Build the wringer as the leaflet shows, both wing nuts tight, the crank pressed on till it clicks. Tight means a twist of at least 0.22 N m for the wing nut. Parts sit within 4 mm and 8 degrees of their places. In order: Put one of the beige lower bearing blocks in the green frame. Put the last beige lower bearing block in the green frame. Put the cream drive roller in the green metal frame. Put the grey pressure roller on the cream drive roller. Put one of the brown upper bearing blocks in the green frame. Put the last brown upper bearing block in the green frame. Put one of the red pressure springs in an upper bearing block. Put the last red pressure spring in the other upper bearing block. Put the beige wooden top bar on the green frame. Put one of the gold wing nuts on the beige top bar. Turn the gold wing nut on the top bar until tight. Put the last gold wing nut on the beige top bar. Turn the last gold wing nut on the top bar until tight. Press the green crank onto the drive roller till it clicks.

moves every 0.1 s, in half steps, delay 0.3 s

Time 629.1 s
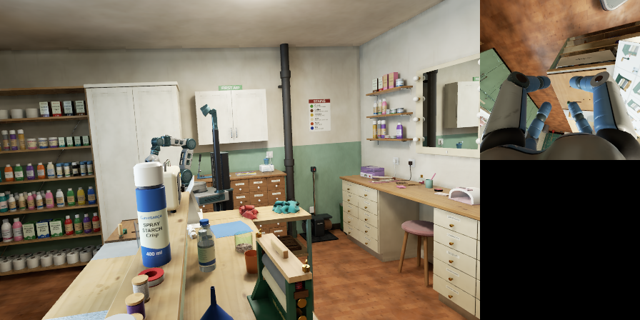C505 R327567744477593471568494427055t500463657i537500657m500537657r463500657e391516818

R499498502 B523501513
B517501509
R499500502 B511500506
B506500503
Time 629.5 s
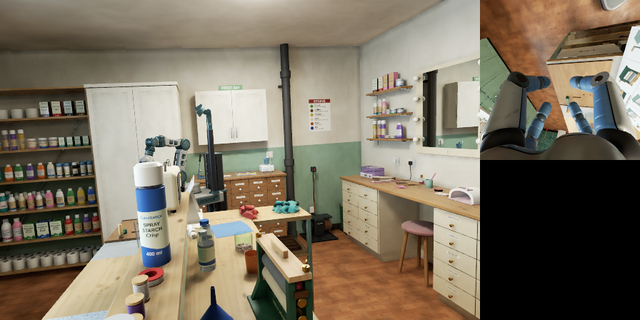C505 R322567731479593470573494431055t500463657i537500657m500537657r463500657e380516809

hold
hold
hold
hold
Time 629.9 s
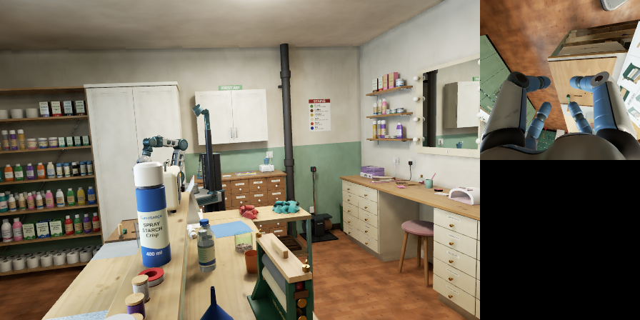C505 R320567727479593470573494432055t500463657i537500657m500537657r463500657e376516805

hold
hold
hold
hold
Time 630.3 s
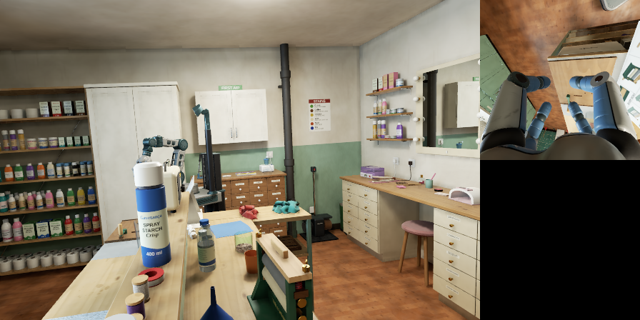C505 R320567727479593469573494432055t500463657i537500657m500537657r463500657e376516805

R501500498
R499504489498500499500
R499510478494498498500
R501518458491496495500
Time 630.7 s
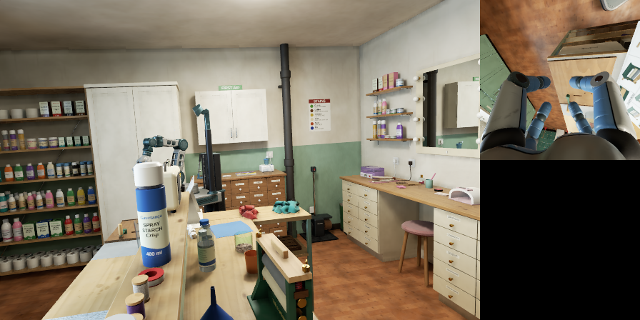C505 R320567727479593469574494433055t500463657i537500657m500537657r463500657e376516805

R501524439487494494500
R502532418482494492500
R501538408478492490500
R501540401478492490500
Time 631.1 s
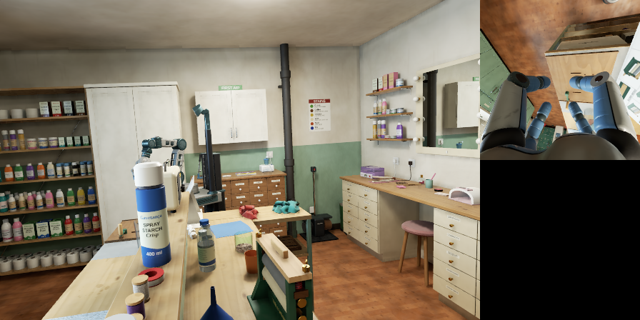C505 R321569721482592465575489434055t500463657i537500657m500537657r463500657e374515803

R502540399477492492500
R504542400475492492500
R503542402475492492500
R501540401475494492500
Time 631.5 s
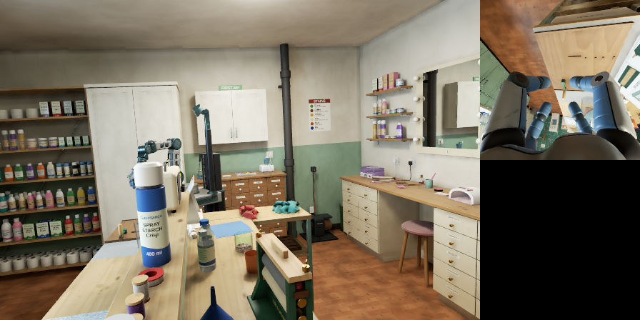C505 R321577701490587452577476441055t500463657i537500657m500537657r463500657e365513795

R502540399475494492500
R503540398475492492500
R502540399475492492500
R499542401475494494500
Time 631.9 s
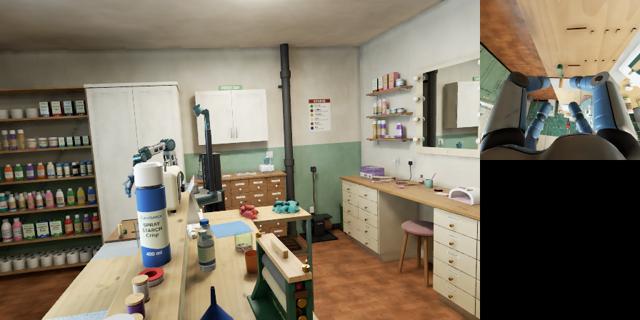C505 R322586679498579438578463449055t500463657i537500657m500537657r463500657e356513782

R502542399475494494500
R502542399473494493500
R502542399473494491500
R501542401475494494500
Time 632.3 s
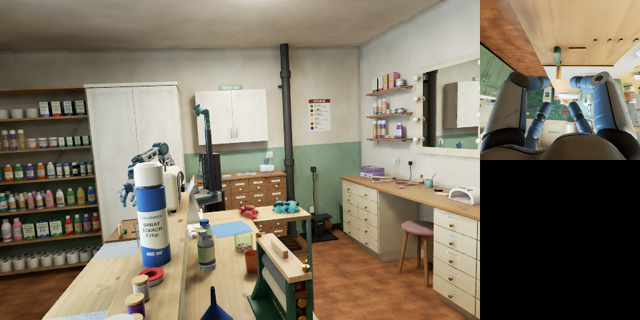C505 R322594658506568427578451461055t500463657i537500657m500537657r463500657e347519766

R504542406477494494500
R503540423480496496500
R501536441484498497500
R499526464488498498500
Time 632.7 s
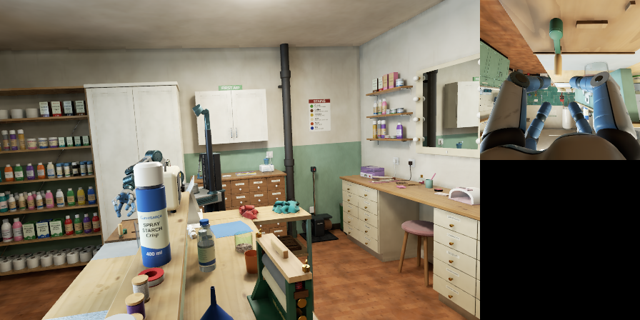C505 R323603637513554417576441474055t500463657i537500657m500537657r463500657e338532750

R500518481
hold
R501502498
hold
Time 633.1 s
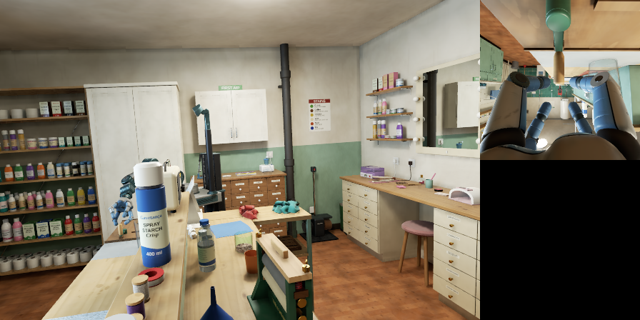C505 R323609625516545412575437481055t500463657i537500657m500537657r463500657e334546741

hold
hold
hold
hold
R497498501
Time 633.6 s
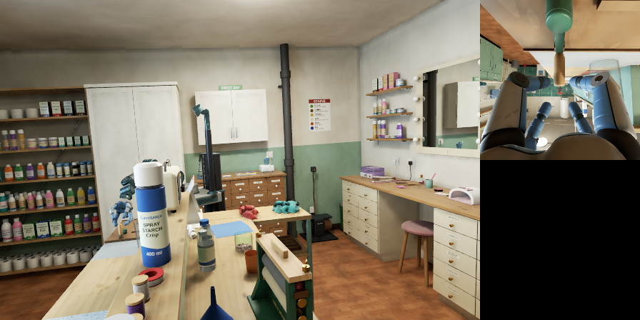C505 R323610625516545412575437481055t500463657i537500657m500537657r463500657e334547740

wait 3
R500506500
R500516500
R501528498498502499500
R501536498
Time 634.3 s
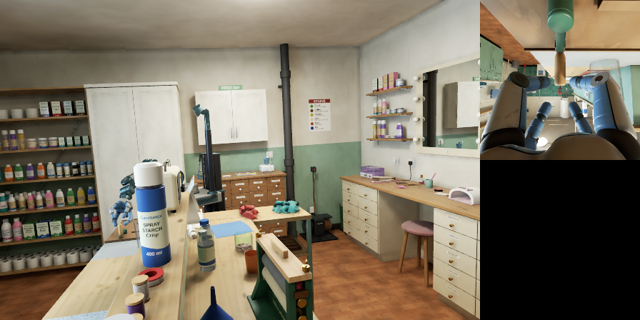C505 R323610625516545412575437481055t500463657i537500657m500537657r463500657e334547740

R503540499
R500538500
R499532502
R499526502
